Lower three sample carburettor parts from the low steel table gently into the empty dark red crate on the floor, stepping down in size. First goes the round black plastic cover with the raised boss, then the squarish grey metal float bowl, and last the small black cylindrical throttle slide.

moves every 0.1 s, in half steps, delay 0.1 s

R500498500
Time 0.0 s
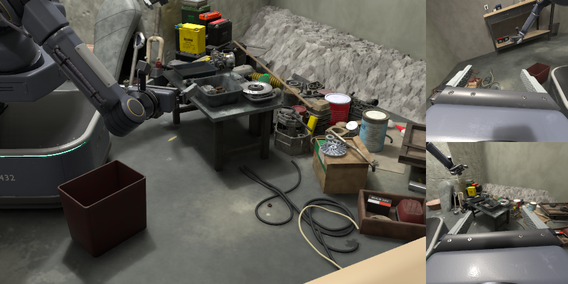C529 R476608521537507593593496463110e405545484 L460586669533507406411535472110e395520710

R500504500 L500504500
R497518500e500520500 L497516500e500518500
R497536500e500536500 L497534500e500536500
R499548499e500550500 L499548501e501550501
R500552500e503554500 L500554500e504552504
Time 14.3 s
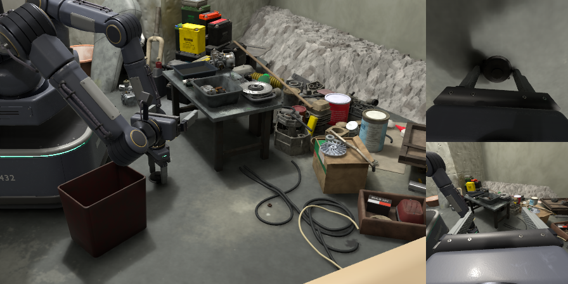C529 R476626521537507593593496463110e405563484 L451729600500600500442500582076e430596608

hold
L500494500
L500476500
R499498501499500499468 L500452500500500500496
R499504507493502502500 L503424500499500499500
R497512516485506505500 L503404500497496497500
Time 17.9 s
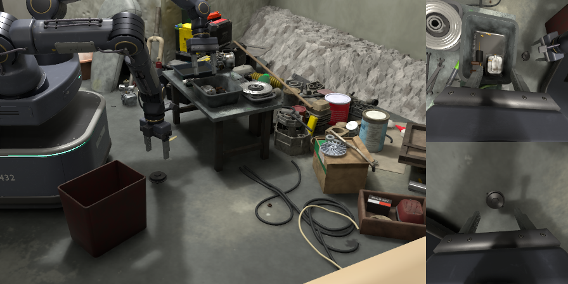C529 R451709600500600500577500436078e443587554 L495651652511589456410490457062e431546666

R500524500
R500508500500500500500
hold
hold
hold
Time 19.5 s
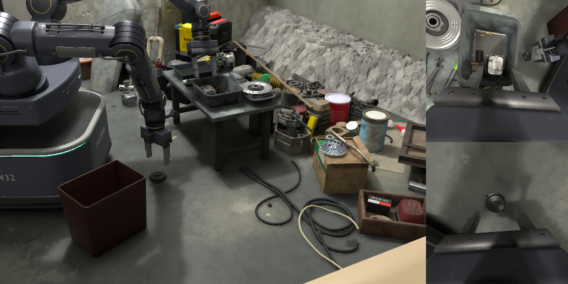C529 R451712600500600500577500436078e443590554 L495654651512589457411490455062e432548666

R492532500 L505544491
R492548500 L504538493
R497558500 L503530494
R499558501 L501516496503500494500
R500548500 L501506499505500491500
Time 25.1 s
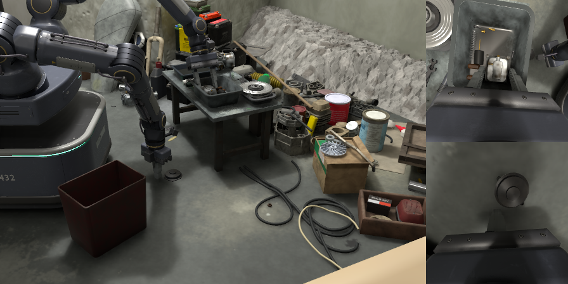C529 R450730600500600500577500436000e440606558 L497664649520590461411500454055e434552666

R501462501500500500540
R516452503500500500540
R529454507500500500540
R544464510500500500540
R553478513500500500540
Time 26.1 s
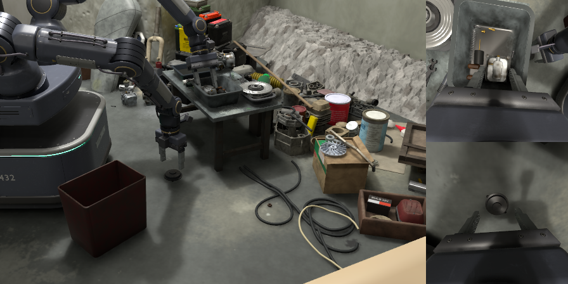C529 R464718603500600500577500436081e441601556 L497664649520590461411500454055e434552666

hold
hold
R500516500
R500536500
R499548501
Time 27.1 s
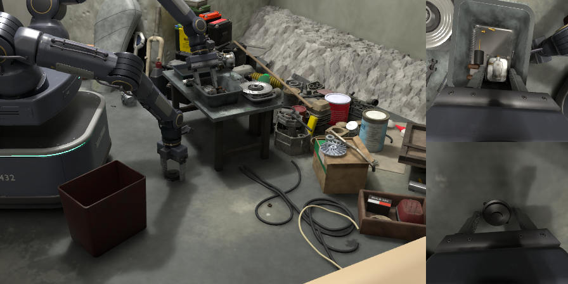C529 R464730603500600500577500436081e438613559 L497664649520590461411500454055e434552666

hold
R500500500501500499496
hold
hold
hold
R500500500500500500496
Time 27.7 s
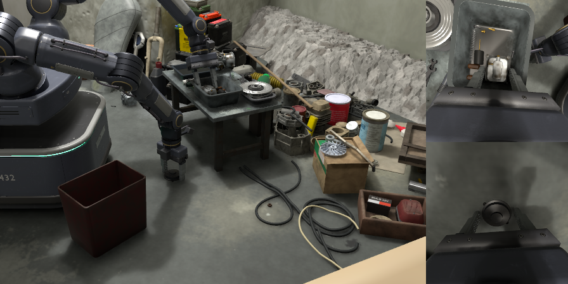C529 R464730603500600500577500436077e438613558 L497664649520590461411500454055e434552666

hold
R499500499500500500496
hold
R499500499500500500496
hold
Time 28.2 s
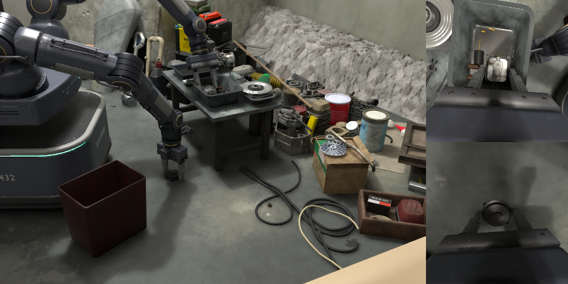C529 R464730603500600500577500436067e438613558 L497664649520590461411500454055e434552666

R500500500500500500496
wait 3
R500480500
R500456500
R500424500500500497500
R498404496498500496500 L499494499
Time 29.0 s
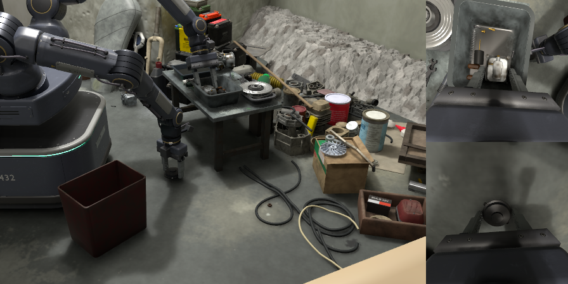C529 R464725603500600500577500436067e441605556 L497664649520590461411500454055e434552666

R498392487499502489500 L499478499
R492390479499502480500 L500454500
R487390470499502475500 L500424500
R485390463498502472500 L496404496500498500500
R481398456499502475500 L483404480500492497500
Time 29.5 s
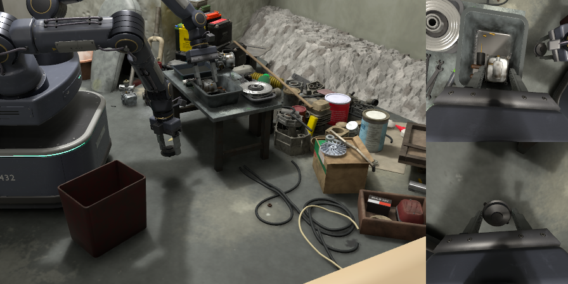C529 R463697598517599499575487435067e442572554 L497653649521590461411500454055e429542664

R476404449499502477500 L465418458498482496500
R468410439498502482500 L448450435498472493500
R464418433496502486500 L438482423498466493500
R459430423497504492500 L430500419498466493500
R453440415 L429502418498464490500
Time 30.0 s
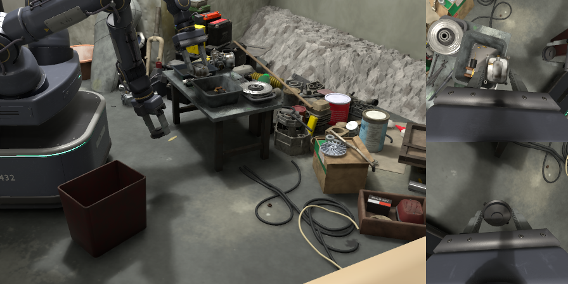C529 R455673583533594497571473435067e434548544 L485639634533588466423504436055e417525658

R447454409497502503500 L429510420498462493500
R444468407498502509500 L432518429500462494500
R442480403496502513500 L438528434498462496500
R439490400498504517500 L443536441498460496500
R439500400498502520500 L450548448497460497500
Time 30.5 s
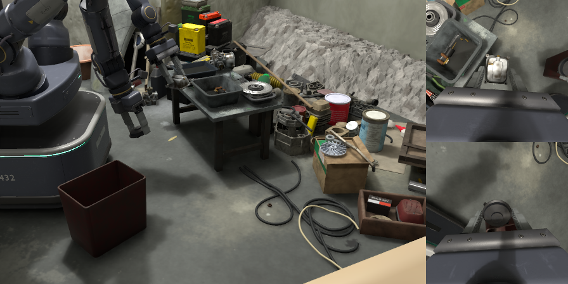C529 R441664559528596495571476434067e422536527 L468644615547585478450506414055e419528661

R438506399497502521500 L455558452499462499500e558562450
R436508400497502524500 L459570458497462500500
R436508400497502524500 L464578462499460501500
R438508402497502524500 L469590472496460504500
R438510404497502524500e499492516 L476594479496462504500
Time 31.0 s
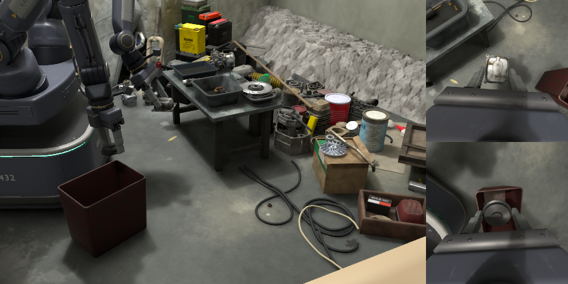C529 R425665533508599493573489432067e415530521 L457662604552585495483505402055e433547646

R444520410497502521500e505512488 L479606484496462507500
R452532422498502517500e506532457 L484608488496464507500
R466540451498500511500e513542458 L487610494496468507500
R485538478e520542472 L488610495496470507500
R496524496499500501500e516528488 L490614496497476506500
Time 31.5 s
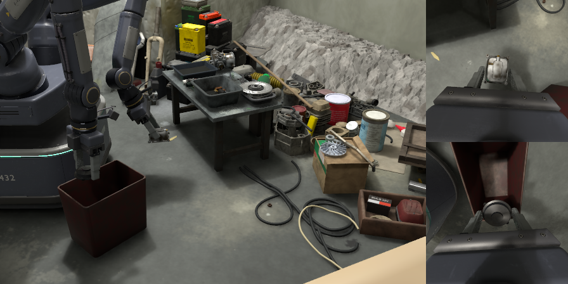C529 R413673514493599492573500431067e417537514 L453690600546589508515501401055e441576636

R500508500e507510495 L493610496497484503500
R501500501500500500500e500502500 L494608497497490503500
L499596499
L500574500
L499548499
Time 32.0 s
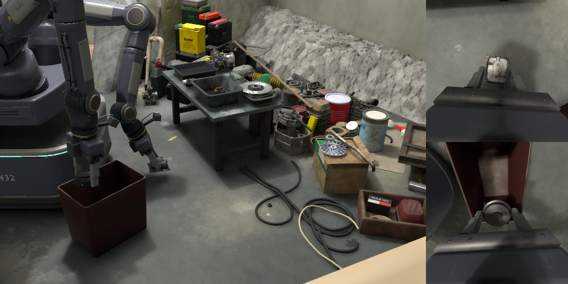C529 R413675514492599492572500431067e418539514 L451718600542590512526500403055e439600631

L500530500
L500522500
L500512500
hold
hold
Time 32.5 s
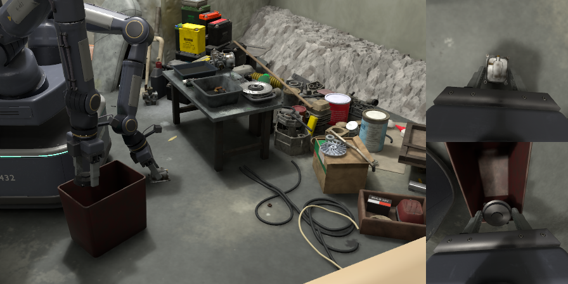C529 R413675514492599492573500431067e418539514 L451725600542590511526500403055e438605631

hold
hold
hold
R499498501
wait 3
R493520499 L500500500500500500511
R489544501500502500500
R492572500
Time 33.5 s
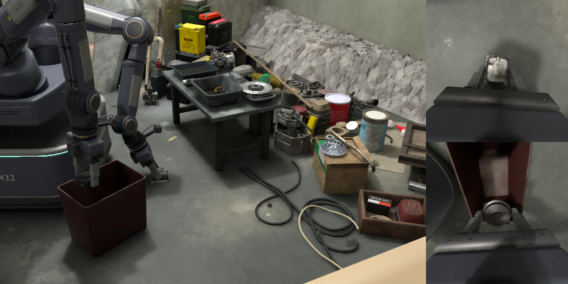C529 R412678514492599492573500431067e419544509 L451725600542590511526500403055e438605631

R497588500
R500600500
R500606500
R500606500
R500604500
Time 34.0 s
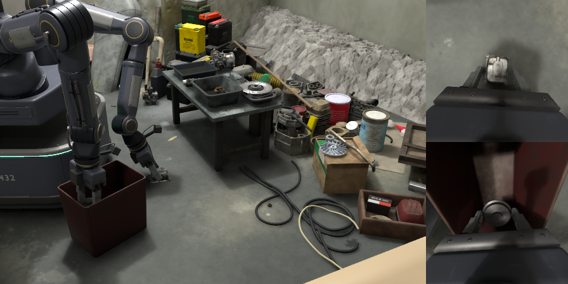C529 R412703514492599492572500431067e422573496 L451725600542590511526500403066e438605631

R500594500
R500586500
R500566500
R500544500
R500526500
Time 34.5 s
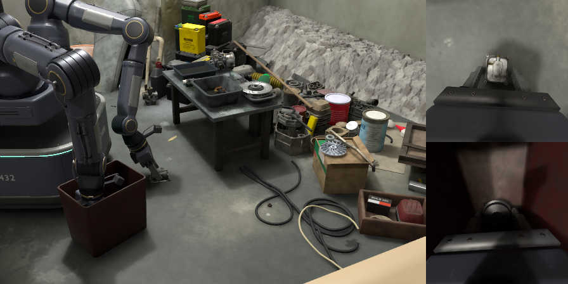C529 R412725514492599492572500431067e422593495 L451725600542590511526500403066e438605631

R500518500
R500510500
hold
hold
R500498500
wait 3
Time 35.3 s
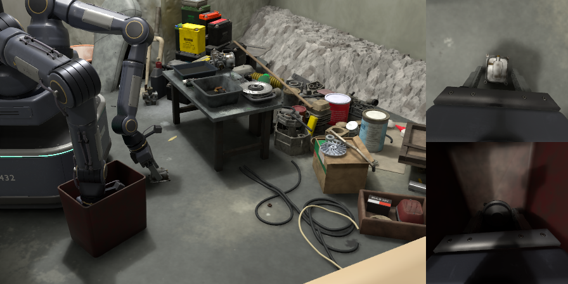C529 R411729514492599492572500431067e422596496 L451725600542590511526500403066e438605631

R500498500500500500510
hold
hold
hold
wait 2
R500490500 L497490500
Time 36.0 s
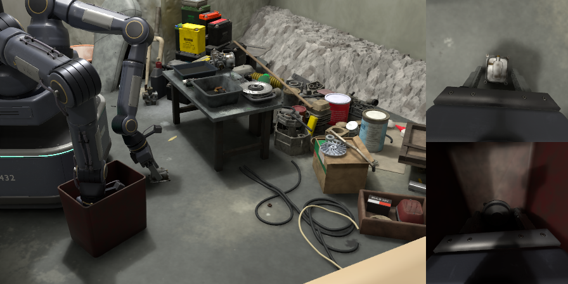C529 R412729514492599492572500431077e422596496 L451725600542590511526500403066e438605631

R500472500 L496472499
R500446500 L493446502
R500418500 L491422510500500497500
R500398500 L489410528500502497500
R500390500 L492418551501504496500
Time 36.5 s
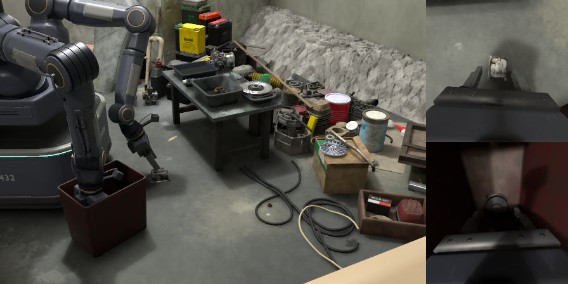C529 R412713514492599492572500431077e422580495 L449710602543590511525500403066e441592634

R497388500 L496426574501504496500
R499390501 L499434585501506496500
R500390500 L498436587503506494500e501436565
R500388500 L498438587503506494500e495436565
R503390508500502497496e479380578 L498436589501506493500e490432571
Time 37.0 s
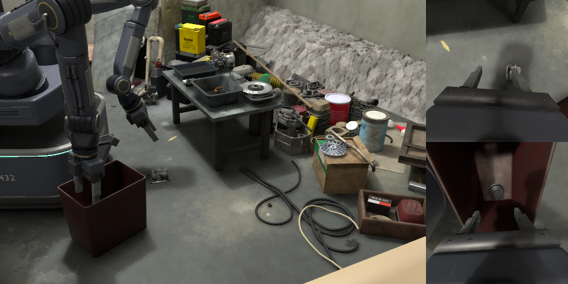C529 R412683514492599492572500431077e419548506 L448692623548587510520500402066e442574651

R513404530501504490500e462400555 L499438588500506494500e482440586
R520424553503506484500 L499438585501506496500e475448603
R530454575504508477500 L499438582503506494500e467448600
R540482584504510471495 L499444577503506494500e462444579
R548494594505512467500 L499442579503506494500e453434571
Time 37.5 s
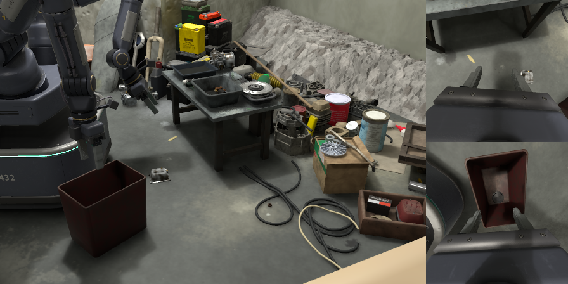C529 R418667528508600494567491426068e410535507 L448676645552585507514500401066e435559675

R553494603508512464500 L498438587500506494500e439426574
R551500605509512465500 L498440584500506494500
R550504606510514468500 L499442579501504496500
R547512606510516471500 L499454561501504496500
R545518602510516474500 L498470541
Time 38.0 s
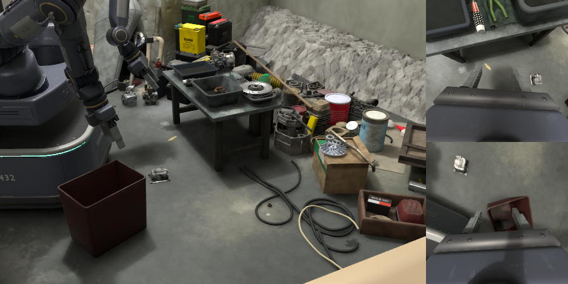C529 R431668556535594498553479418068e423555506 L448662665556582505509500400066e418541691

R544526598512516478500 L500486521
R541534598513516482500
R538544593513514488500
R536552589515514492500
R533562586517516499500
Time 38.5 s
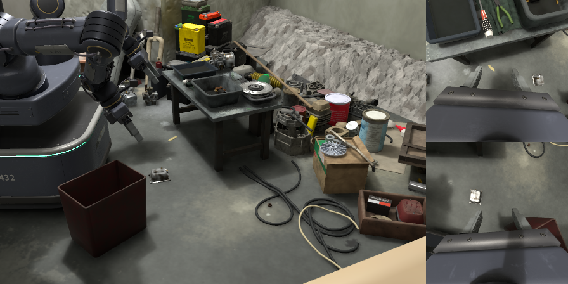C529 R442678581548588503538482409068e438579522 L447660668557582505509500400066e415539693

R530572580519516503500e513594536
R525582568519514506500e504592525
R519588554516510509500
R514594542513508509500
R507594525509504505500
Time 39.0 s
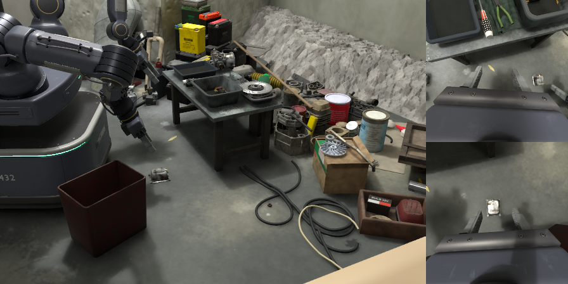C529 R448700598543590510527497404068e439602530 L448660668557582505509500400066e415539693

R502576510504502501500
R501550501
R500526500
hold
R500498500
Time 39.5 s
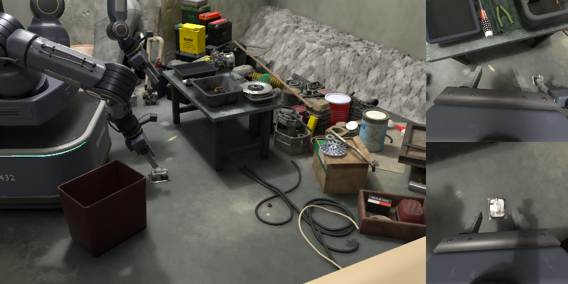C529 R448712599543590511526499403068e437612533 L448660668557582505509500400066e415539693

hold
hold
hold
R511516502500502503500
R522534506
R519548506500502503500
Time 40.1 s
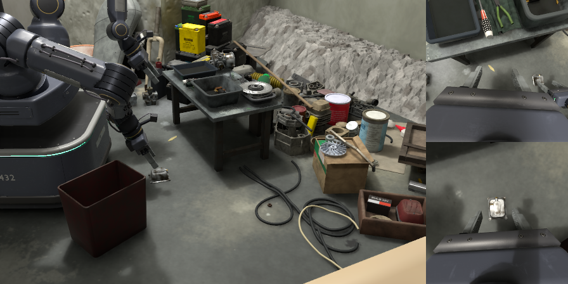C529 R450715599542590511525500403068e437613534 L448660668557582505509500400066e415539693

R506552503
R500544500
R499532499
R500514500
hold
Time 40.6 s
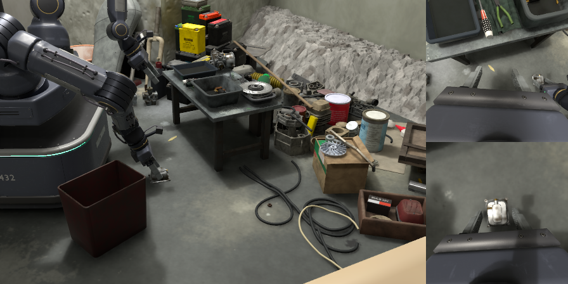C529 R451725600541591510525500403068e435620536 L448660668557582505509500400066e415539693

hold
R500498500500500500496
hold
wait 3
R500500500500500500496
hold
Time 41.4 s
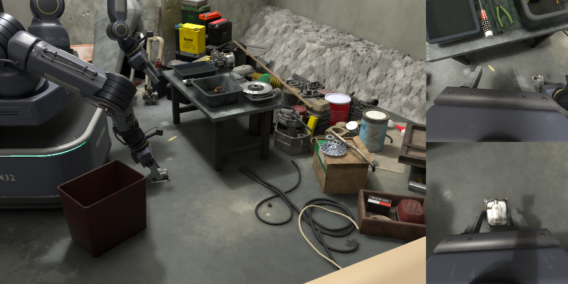C529 R451726600541591510525500403060e435620536 L448660668557582505509500400066e415539693

R500498500500500500496
R500498500
R500498500500500500496
hold
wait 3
R500478500
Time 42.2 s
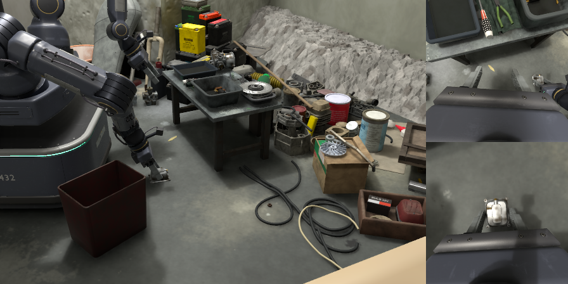C529 R451726600541591510525500403056e435620536 L448660668557582505509500400066e415539693

R503456500
R510428498
R511410497499498499500
R511396491497496495500
R506392484494492492500
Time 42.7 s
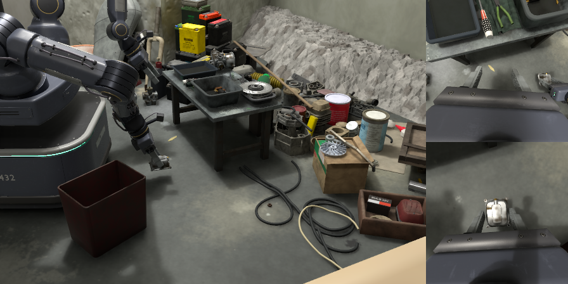C529 R453707599542590510526498403056e439605532 L448660668557582505509500400066e415539693

R503392476491488489500
R498394469491486489500
R495394461491486489500
R490402454491486492500
R484408443493482493500
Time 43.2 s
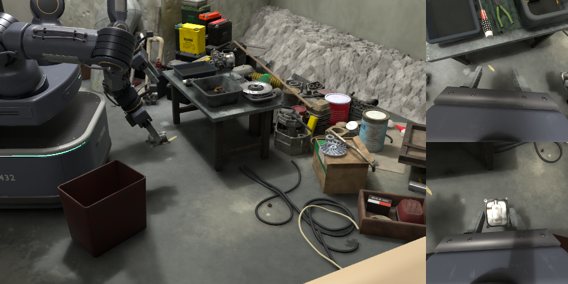C529 R453679590549587509537488408056e439581524 L448660668557582505509500400066e415539693

R479416433494482495500
R473428422497480497500
R470440414500480500500
R465456407500480503500
R462470404502480504500
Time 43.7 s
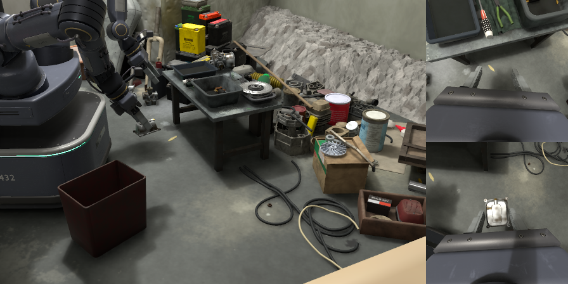C529 R445662569548586516553486416056e423557504 L448660668557582505509500400066e415539693

R461484403505480507500
R458496400505482510500
R456504399505482512500
R456510402505482512500
R458522412506484511500
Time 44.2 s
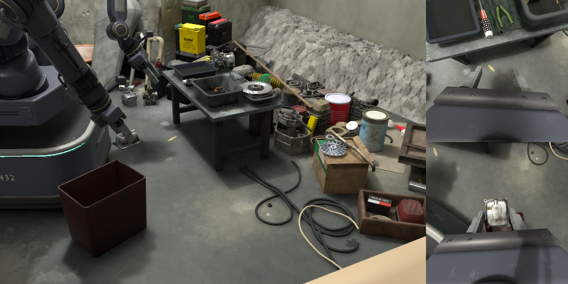C529 R435661544537589527567494426056e397543489 L448660668557582505509500400066e415539693

R463536424506488511500
R476544452505492507500
R490538481
R498524496
R500508500
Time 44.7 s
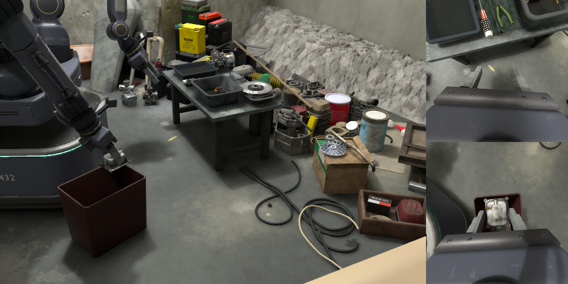C529 R429670533531590532572500430056e391549482 L448660668557582505509500400066e415539693

hold
hold
R500498500
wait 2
R500520500
R500544500
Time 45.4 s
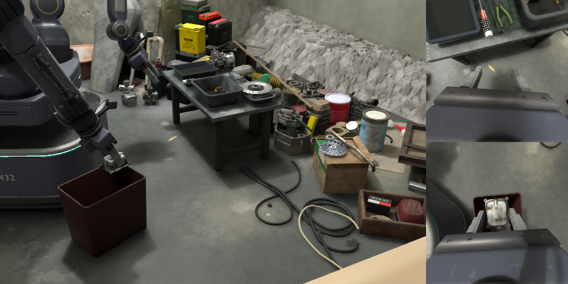C529 R429672533531590532572500430056e392551482 L448660668557582505509500400066e415539693

R500572500
R500588500
R500602500500498500500
R500604500
R500606500
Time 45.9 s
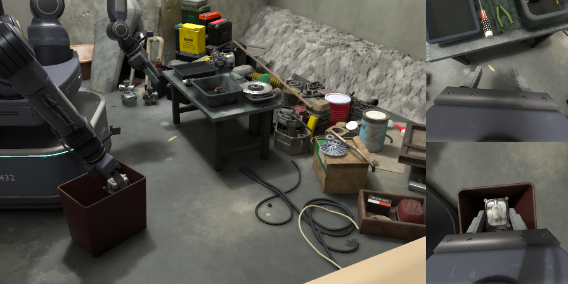C529 R430695533530590532572500431056e395577475 L448660668557582505509500400066e415539693

R500606500
R500598500
R499588499
R500566500
R501542499
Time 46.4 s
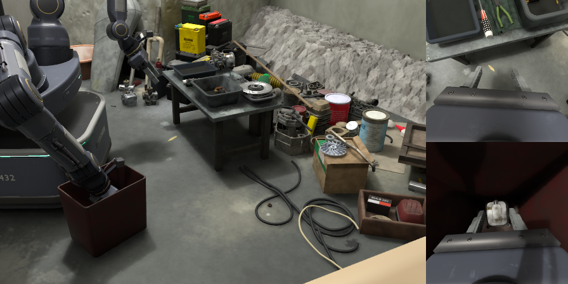C529 R430720533530590532572500431056e394601475 L448660668557582505509500400066e415539693

R500528500
R499520499
R500510500
hold
hold
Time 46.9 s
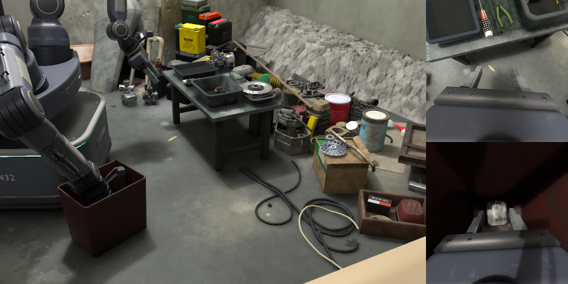C529 R430724533530590532572500431056e394606476 L448660668557582505509500400066e415539693

R500500500500500500511
hold
hold
hold
R500494500
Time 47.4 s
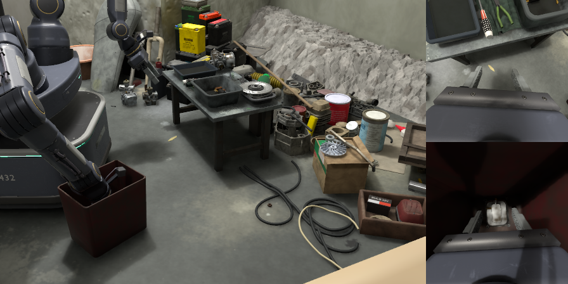C529 R430725533530590532572500431067e394606476 L448660668557582505509500400066e415539693

R500474500
R500450500
R501420499
R500402500
R500390500
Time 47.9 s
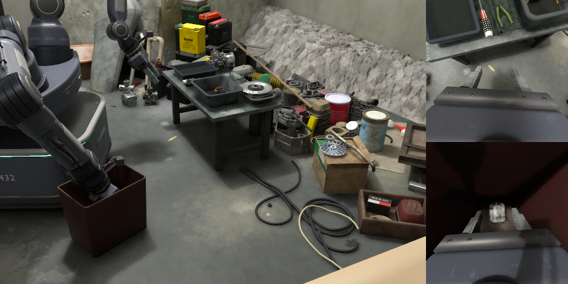C529 R430710533530590532572500431067e395592475 L448660668557582505509500400066e415539693

R501386501
R501386501
R499386501
R499384501
R503388503500500500496
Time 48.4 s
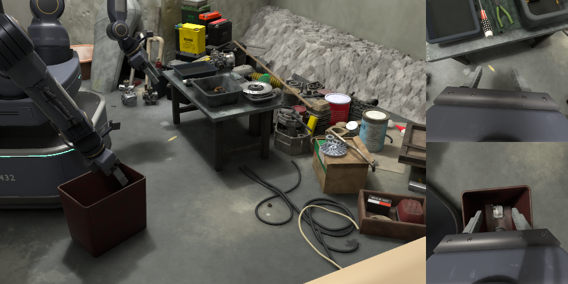C529 R430680533530590532572500431067e394560478 L448660668557582505509500400066e415539693

R516392512498502496500
R532402524498504493500
R556422539497508489496
R577444552496510486500
R586460563495510485496e561480555
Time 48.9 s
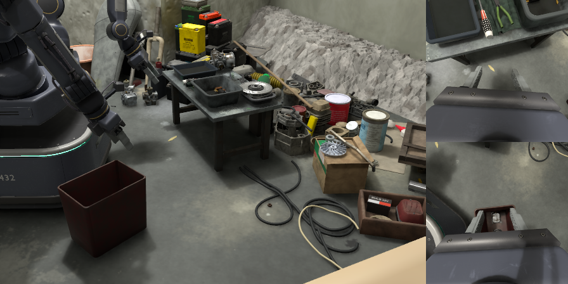C529 R440658540538588527568493427059e395539491 L448660668557582505509500400066e415539693

R588464570495510485500e569484561
R582468573495510488496e564488563
R579468576497510489500e560492567
R578470578498510490496
R574472579500510492500
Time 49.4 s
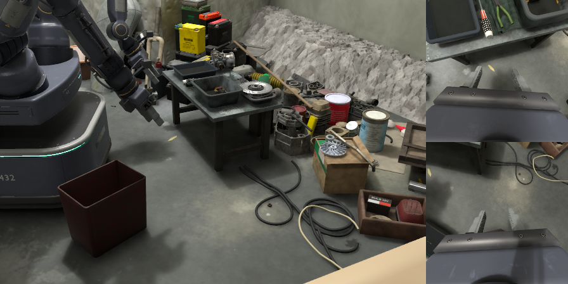C529 R462650559549585520560484422047e412535509 L448660668557582505509500400066e415539693

R573474584498508493496
R569474588500508494500
R565478590501508496500
R562480593501508499500
R558482592503506500500
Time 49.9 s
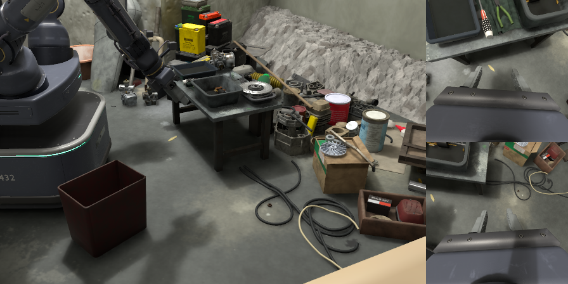C529 R480644582554583516553482417043e423534532 L448660668557582505509500400066e415539693

R556482596503506500500
R552484598504506501497e525522568
R551486602506506503500
R547488598506506505500
R544488601506504505500
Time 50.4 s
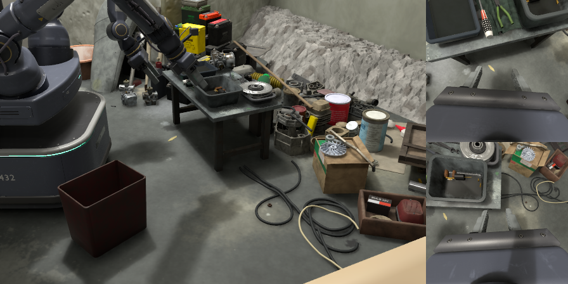C529 R494641608553583517549486414040e429540550 L448660668557582505509500400066e415539693

R540492603507504507500
R539494607509504508500
R537494608509504508500
R536498604509502508500
R532520590509502505500
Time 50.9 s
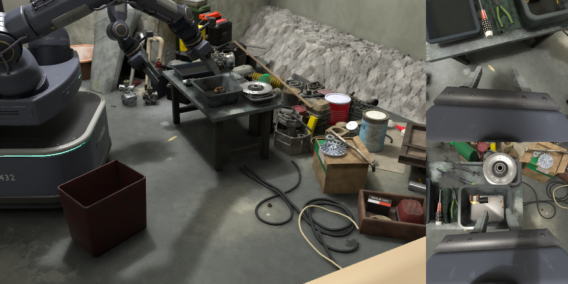C529 R504640636546586521547496412040e436556566 L448660668557582505509500400066e415539693

R525542574507502504500
R514550542506502503500
R507544517
R503524503501500499500
hold
